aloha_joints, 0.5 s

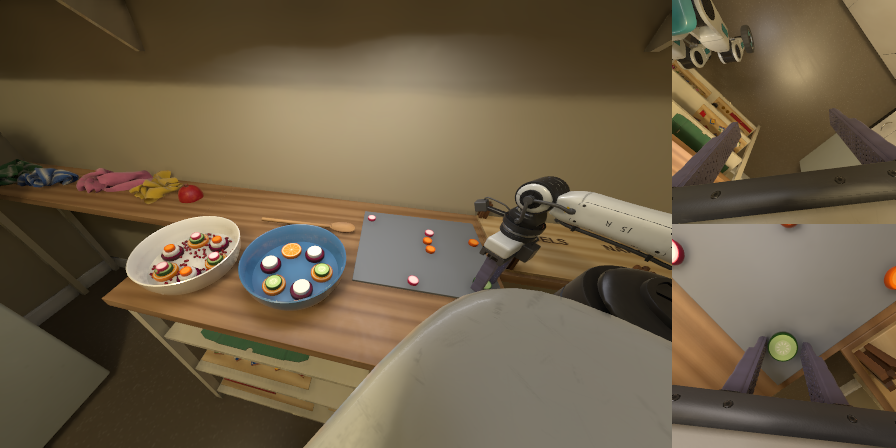R joints 96 133 -102 115 -97 85 -3, 138 -586 871, 0 0 -100, -23 -97 0, 49. L joints 14 136 3 93 137 -104 4, 305 447 1235, 0 0 -100, 0 100 0, 128. Torso joints 361. Base. Head -43 38. Camera 133 -59 1343, 58 -54 -61, -68 -73 0
[0.239, 2.376, 0.054, 1.619, 2.396, -1.810, 0.076, 1.00, 1.679, 2.313, -1.788, 2.012, -1.692, 1.476, -0.060, 0.39, 0.361, 0.000, 0.000, 0.000, -0.752, 0.660]

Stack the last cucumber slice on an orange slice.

[0.239, 2.377, 0.054, 1.619, 2.396, -1.810, 0.076, 1.00, 1.679, 2.313, -1.788, 2.011, -1.692, 1.476, -0.060, 0.34, 0.361, 0.000, 0.000, 0.000, -0.750, 0.660]
